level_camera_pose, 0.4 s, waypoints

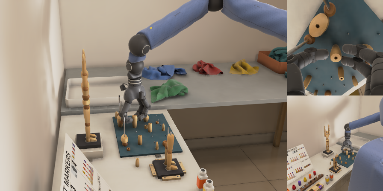R -32 672 1306, -1 100 0, 70 0 72, 27, tips 0 -26 158, 15 24 160, -15 24 160. Camera 709, 1 39 92, 100 -2 0
R492668576499600500570500572027t500500500i500500500m500500500

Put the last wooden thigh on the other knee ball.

R492668576499600500570500572017t500506500i500496500m500496500
